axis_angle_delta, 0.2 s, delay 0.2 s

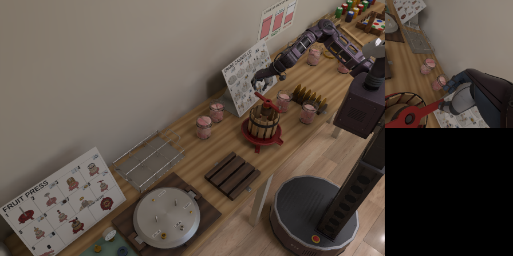R 481 114 308, 0 0 -100, 93 36 0, 26, tips 13 20 105, 21 58 107, 6 60 106, -8 34 54, -18 33 48. Base. Camera 9 1264 1331, 41 -54 -74, -79 -61 0

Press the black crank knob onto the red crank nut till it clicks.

position: 1.2 -10.9 -3.8; rotation: 0.01 0.07 -1.00 5.6; gripper: 4.2; thumb: 0.0 -0.8 -0.1; index: 0.0 0.9 -0.2; middle: 0.0 0.6 -0.1; ring: 0.0 0.0 0.1; little: 0.0 0.0 0.1
base: 0.0 0.0 0.0
